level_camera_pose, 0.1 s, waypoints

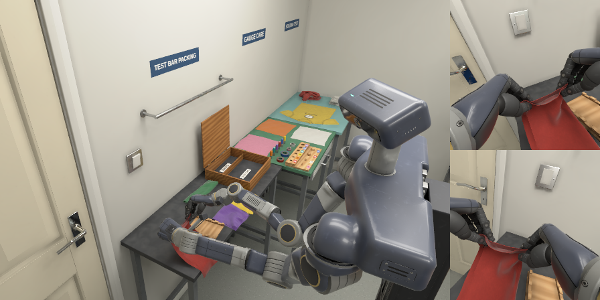R -145 889 1031, -52 82 -24, -80 -37 46, 0, tips 15 37 125, 21 50 126, 4 48 125, -12 47 122, -28 49 109. L -196 889 945, -5 82 57, 80 37 -47, 0, tips 15 -39 125, 24 -49 125, 4 -48 126, -13 -47 122, -27 -49 110. Base. Camera 1831, 1 48 88, 100 -1 0
R464722508448582476420463546000t500500500i500500500m500500500r500500500l500500500 L451722486495582557580537453000t500500500i500500500m500500500r500500500l500500500 B500500500

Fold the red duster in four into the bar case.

R464723508t502524490i499486494m500495498l500501500 L451723486t502476490i496511496m501507497 B500500499
